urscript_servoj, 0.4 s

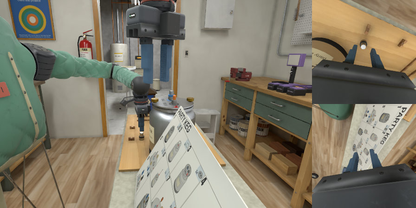R joints 145 38 -129 123 -54 71 112, 592 -134 1144, -1 0 -100, 75 67 0, 34. L joints 65 71 -77 137 77 -89 79, 509 308 840, -1 0 -100, -24 97 1, 40. Torso joints 602. Base. Camera 598 -498 1189, -2 96 -27, 100 2 1
servoj([2.5263, 0.6640, -2.2561, 2.1473, -0.9447, 1.2306, 1.9546]) # right
rq_move(176) # right
servoj([1.1395, 1.2455, -1.3424, 2.3987, 1.3429, -1.5522, 1.3850]) # left
rq_move(162) # left
set_torso([0.602])
set_base([0.000, 0.000, 0.0000])

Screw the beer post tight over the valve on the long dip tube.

servoj([2.5264, 0.6644, -2.2570, 2.1476, -0.9449, 1.2303, 1.9544]) # right
servoj([1.1114, 1.2354, -1.3543, 2.3867, 1.3030, -1.5365, 1.4405]) # left
set_base([0.000, 0.000, 0.0002])
